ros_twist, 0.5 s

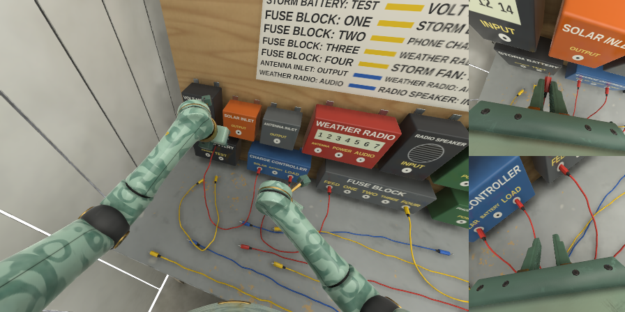R 420 -177 917, 41 -41 -82, -71 -70 -1, 23. L 578 57 1049, 55 -16 -82, -30 -95 -1, 11. Base. Head 0 47. Camera 115 0 1477, 68 0 -74, 0 -100 0

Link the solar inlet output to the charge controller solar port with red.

right_twist: {linear: {x: -0.020, y: -0.023, z: -0.002}, angular: {x: 0.00, y: 0.00, z: -0.11}}
right_gripper: {position: 0.023}
left_twist: {linear: {x: 0.012, y: -0.014, z: 0.008}, angular: {x: -0.01, y: 0.01, z: -0.02}}
left_gripper: {position: 0.000}
cmd_vel: {linear: {x: 0.000, y: 0.000}, angular: {z: 0.000}}
head: {pan: 0.00, tilt: 0.00}
